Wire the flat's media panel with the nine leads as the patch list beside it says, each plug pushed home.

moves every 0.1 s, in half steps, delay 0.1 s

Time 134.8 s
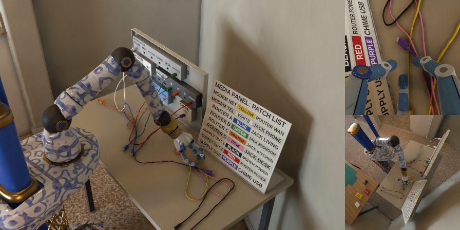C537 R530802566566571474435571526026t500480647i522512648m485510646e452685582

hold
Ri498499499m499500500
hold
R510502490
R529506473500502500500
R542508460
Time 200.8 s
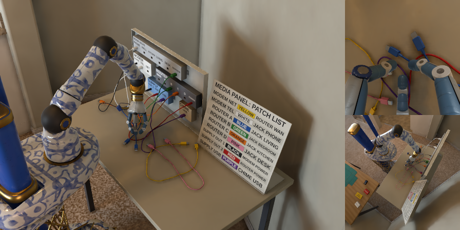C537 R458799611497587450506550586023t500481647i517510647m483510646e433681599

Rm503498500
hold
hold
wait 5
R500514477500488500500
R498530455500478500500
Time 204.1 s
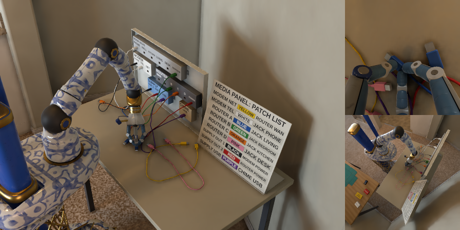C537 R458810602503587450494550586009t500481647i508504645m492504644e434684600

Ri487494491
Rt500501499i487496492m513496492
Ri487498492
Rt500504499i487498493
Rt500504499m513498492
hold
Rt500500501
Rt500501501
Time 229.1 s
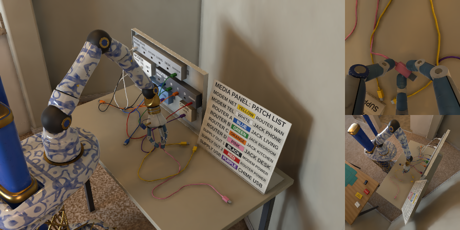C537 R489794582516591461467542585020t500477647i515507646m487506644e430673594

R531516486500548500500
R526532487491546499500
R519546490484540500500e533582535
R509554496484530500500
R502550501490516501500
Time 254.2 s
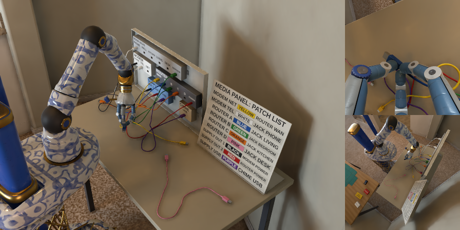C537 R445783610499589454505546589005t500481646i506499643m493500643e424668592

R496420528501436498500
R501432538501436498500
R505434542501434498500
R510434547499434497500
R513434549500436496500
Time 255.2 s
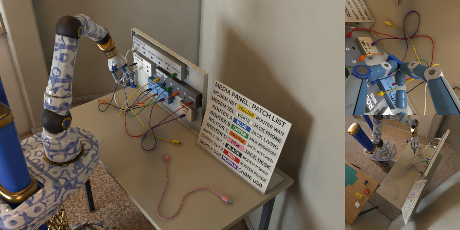C537 R451744635544589486419546536005t500481646i506500643m493500643e408650575

R523456555503436495500
R527470557505436496500
R529480558505436496500
R534490561504436498500
R540502563504438498500
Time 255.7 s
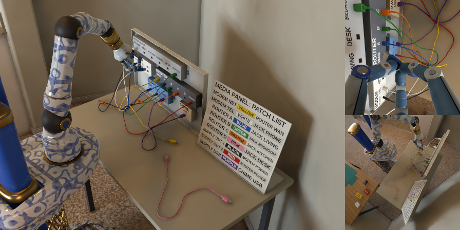C537 R458735652546587516414549484005t500481646i506500643m493500643e408648570

R550518561505448499500
R556528555505460499500
R552530546504472500500
R542526531504482500500
R525516517
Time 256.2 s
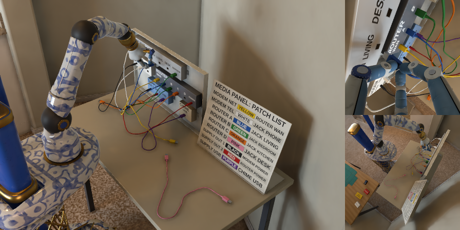C537 R472741668536586536428550452005t500481646i506500643m493500643e423656575

hold
hold
hold
hold
hold
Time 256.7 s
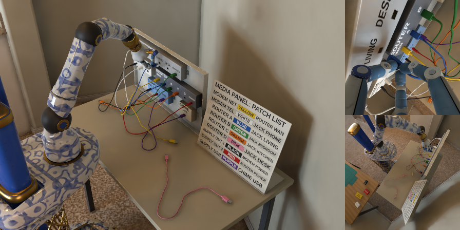C537 R473742669536586537428551453005t500481646i506500643m493500643e424656575

hold
R498500499
hold
hold
hold
R507502504503498499500
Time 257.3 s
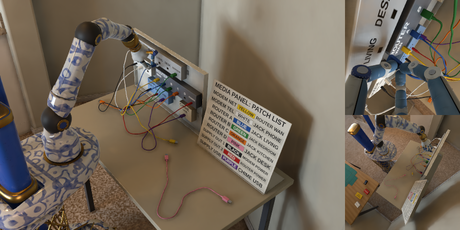C537 R473742669536586537428551453005t500481646i506500643m493500643e424656575

R514504508503496499500
R514502508
R509500508
R508498507
R509498505t500499501
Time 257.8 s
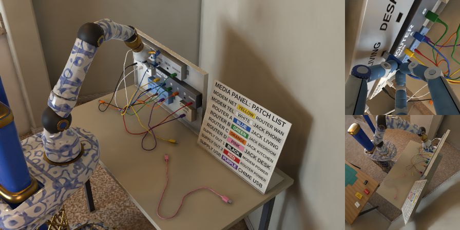C537 R476743670536585538429551452005t500482646i506500643m493500643e426658576

R512498507
R515498511t500498502i486496491
R516496512m514494491
R520496514i487492490m513492490
R521498515i489490491m514490490
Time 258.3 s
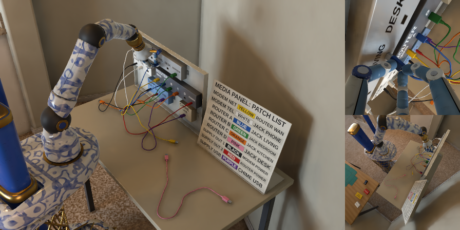C537 R477742672535586538429551452009t500480647i505506644m492505644e427659577

R520500514
Rt500501499
R512502507503500499500
hold
hold
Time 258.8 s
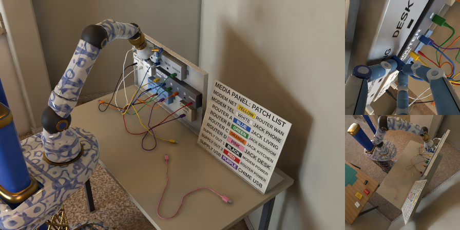C537 R479741673535585538429551452008t500481647i506505643m493505644e429660578

R512502507501500498500i503501499m498501499
Ri506504500m494504500
Ri507503499m493503499
Ri508501499m492500499
Ri508501499m490497499
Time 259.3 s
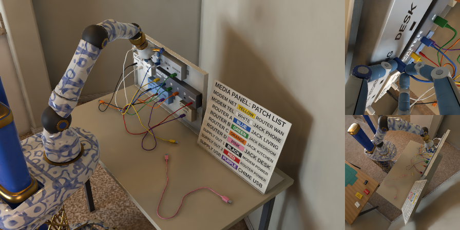C537 R480741674536585539429551452015t500482646i511508642m489509642e429660578

Rt500498501i505502501m492501501
Rt500496501i502502501m497503501
Rt500495501m500503501
Rt500494501m502502501
Rt500493501
hold
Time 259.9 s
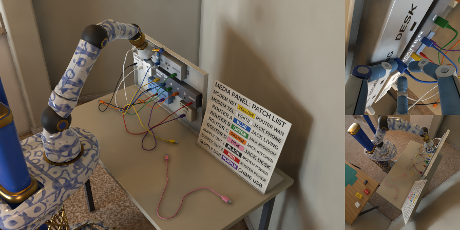C537 R480741674536585539429552452023t500481646i516511643m483510643e429660578

Rt500493502
R502496501
R489474491499504502500t500494503
R474452473497510501500t500496503
R457448443497518501500t500502500i500500501
R450462418496526500500t500505499i500499503m500499502
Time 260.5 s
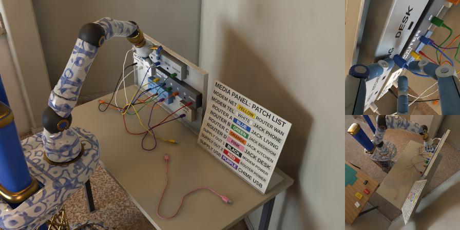C537 R478736671538585537428552455027t500475649i516511643m483511644e425657575

R450490402496532500500t500505498
R453516390496538500500m500499502
R460536386495540501500i500499501
R469552390493540500500t500501499m500500501
R485570399493536500500i500500501
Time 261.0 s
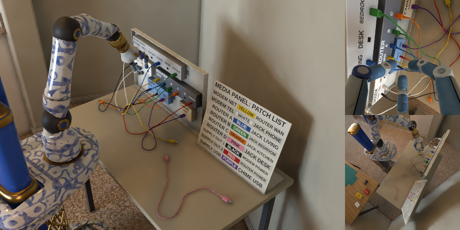C537 R465735644547585523418552477023t500480647i517510646m483510646e407646562

R498582408495534501500
R514592420495530501500
R529602434495526501500
R542606448495522501500
R550606457496520500500
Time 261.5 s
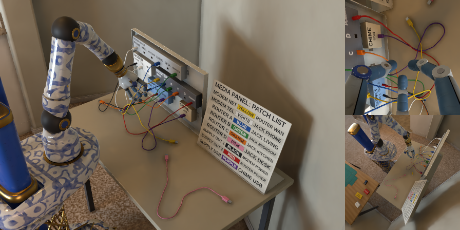C537 R466758620551586504414551501023t500481646i517510647m483510646e409647565

R559604467497518501500
R562600476497518501500
R558594483497516501500
R552584491499512502500e559564546
R539570497500510500500
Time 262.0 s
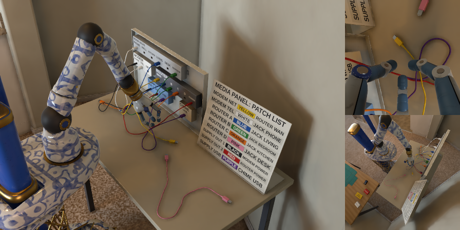C537 R482786611550586492415550514023t500481646i517510647m483510646e426661583

R526558503500508500500
R511532504
R503508502
hold
hold
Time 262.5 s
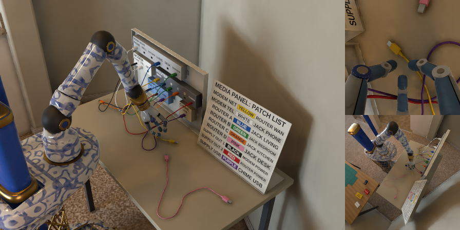C537 R488799611549587489415550518023t500481646i517510647m483510646e433671590

R500500500
hold
Ri497498500m504498500
hold
Ri497498500
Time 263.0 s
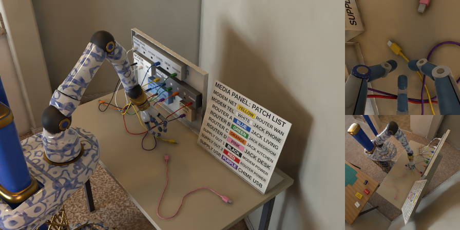C537 R488799611549587489415550518022t500481646i516510647m483510647e433671590

hold
hold
hold
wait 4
R525514493500508500500
R544530488500514500500
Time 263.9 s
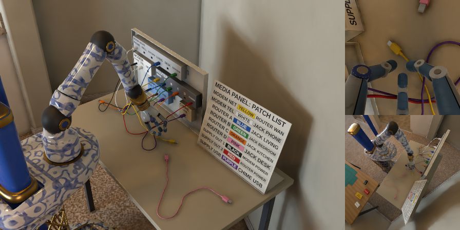C537 R488799611549587489415550519017t500481646i513508647m487508646e433671590

R544540488500512500500
R530540492500508500500
R515532495
R506524497
R501512498
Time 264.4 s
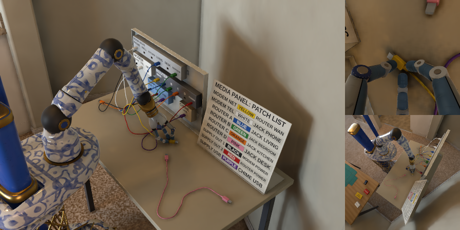C537 R497809608547587485417550526017t500481646i513508647m487508646e440681592

hold
R500502500i501502501m499501501
Ri501503501
Ri491497498m508496499
Ri486493492m514493492
Rm513493492
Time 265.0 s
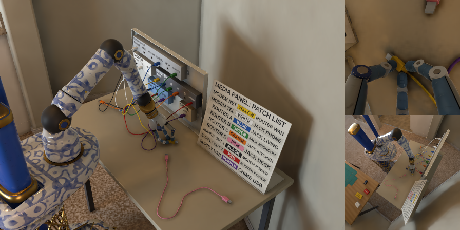C537 R497810608548587485417550525015t500481646i512506646m488506646e441682593

Rm510496493
Ri491499495m508500495
Rm508501496
Rt500501500i492500496
hold
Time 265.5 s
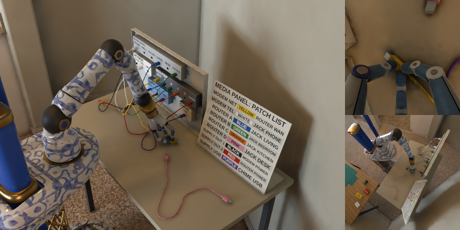C537 R497810608548587485417550526008t500481646i508502644m491502643e441682593

hold
hold
Ri486494491m514495491
hold
hold
Ri486496492m514497492
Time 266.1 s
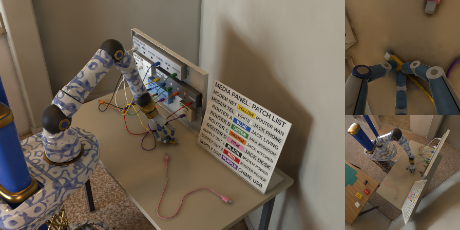C537 R497810608548587485417550526008t500481647i508501643m492501643e441682593

Rt500502499
Rt500502498
hold
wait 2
Rt500499502
R498482496501500498500t500499503
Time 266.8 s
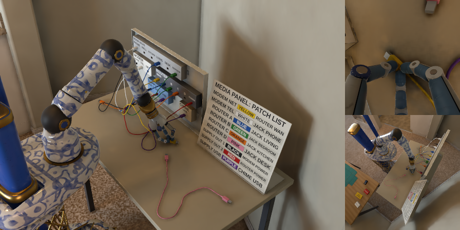C537 R497810608548587485417550526007t500482645i508501643m492500643e441682593

R493454489504500498500t500499503
R480428475504498498500t500500502
R464414458502496497500t500501500
R446410453502494497500t500501498i488498494
R428412456501490498500
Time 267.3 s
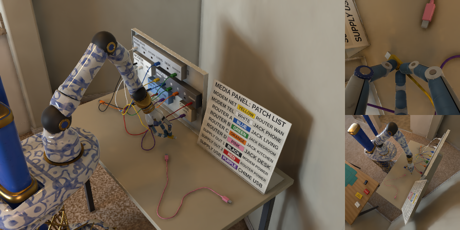C537 R492796603550586488418551526006t500481648i506500643m493500642e433669587

R415416467498484499500
R407418485497480501500t500499500
R410424512495478501500
R415428539496476500500
R428434565496474500500
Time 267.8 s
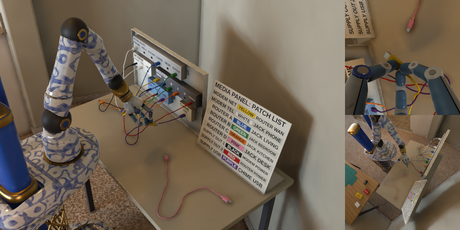C537 R470772598552585496416552512006t500481647i506500643m493500642e411649568

R438440587497472498500
R448450602497468498500t500501499
R455456610497466498500
R457462614497464498500
R459470615497462498500
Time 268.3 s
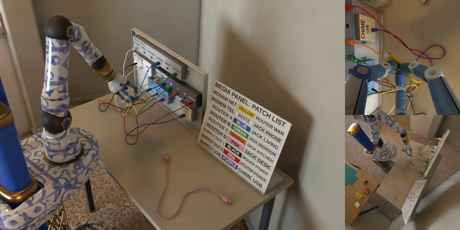C537 R454757622554584508417555487005t500481646i506500643m493500642e402645563

R461478616498462496500
R465486616499460497500
R473498618501462498500
R486514619502466497500
R502528619502472497500
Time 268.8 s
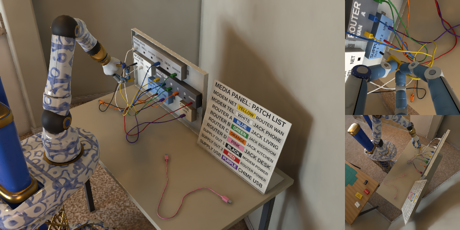C537 R443752655550583524429555457005t500481646i506500643m493500642e405650575

R519538615504480498500
R534544601504488498500
R543548585505494496500
R547544567506500497500
R547534546505504499500
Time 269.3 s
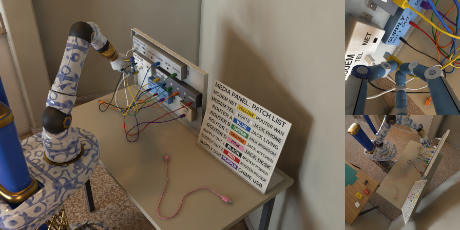C537 R449762684547582532438557447005t500481646i506500643m493500642e414666596

R536522526505504499500
R519510511
hold
hold
hold
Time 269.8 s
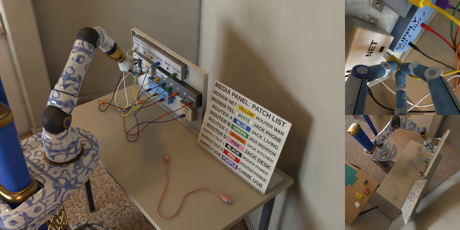C537 R456768691549581534437559450005t500481646i506500643m493500642e417673602

hold
R509498505498502503500
R516496509495502509500
R514498508496502507500
R509498508
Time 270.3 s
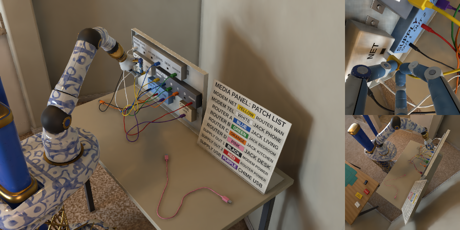C537 R458768692547583532435556449005t500481646i506500643m493500642e419675602

R508498507
R509498505
R510498506
R513496510
R516494512t500499501
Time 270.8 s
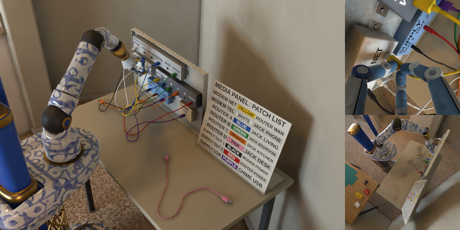C537 R460767693546583531434555449005t500482646i506501643m493501643e421677603

R516496512
R518496513i488494493m513494492
R520498514i488492492m512492491
Ri489490492m512490491
R512500507i488492493m513493491
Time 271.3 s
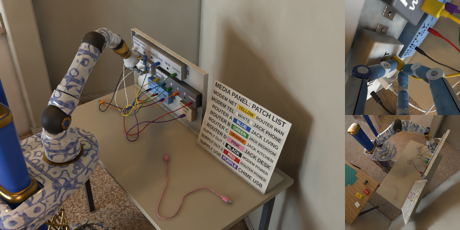C537 R462766695546584530434555449008t500481647i506506644m493506644e422679604

hold
hold
Ri507503500m493503500
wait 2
Ri509499499m491500499
Ri509499499m493502499
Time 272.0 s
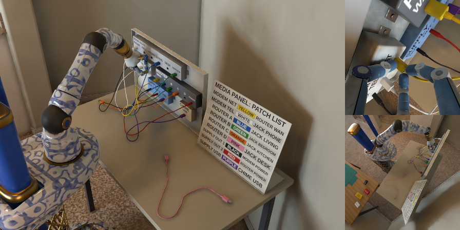C537 R463766696546583531434555449016t500480647i510510643m488509643e423679604

Ri509500499m493503499
Rt500499500i504503501m497503501
Ri499503502m501501501
Ri497502501
Rt500498500
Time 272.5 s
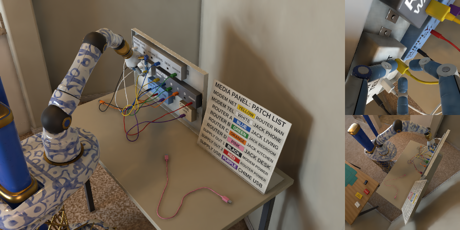C537 R464766696546583531434556449026t500482646i519511643m481512643e423679604

Rt500497501i498500500
Rm501500500
R498496499t500496501
R484478488500494500500t500496501
R464456474501488498500t500498501
R443438458502484497500t500501500i500499501m500499501
